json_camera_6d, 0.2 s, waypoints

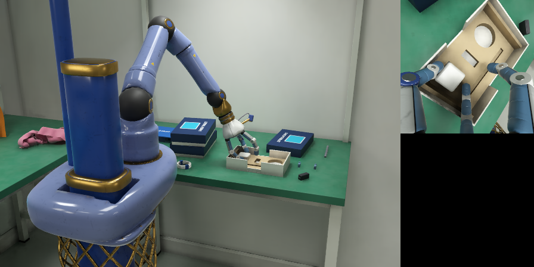R 177 83 1670, 46 87 16, -15 26 -95, 70, tips 0 -58 146, 44 25 146, -19 8 150. Base. Camera 1463, -1 -95 -32
{"arm": {"position": [0.177, 0.083, 1.670], "rotation": [0.875, -0.412, -0.255, -0.154, 0.261, -0.953], "gripper": 0.070, "thumb": [0.000, -0.058, 0.146], "index": [0.044, 0.025, 0.146], "middle": [-0.019, 0.008, 0.150]}, "base": [0.000, 0.000, 0.000]}

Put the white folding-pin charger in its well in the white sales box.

{"arm": {"position": [0.173, 0.064, 1.664], "rotation": [0.875, -0.412, -0.255, -0.155, 0.262, -0.953], "gripper": 0.074, "thumb": [0.000, -0.057, 0.147], "index": [0.044, 0.025, 0.146], "middle": [-0.026, 0.010, 0.151]}, "base": [0.000, 0.000, 0.000]}
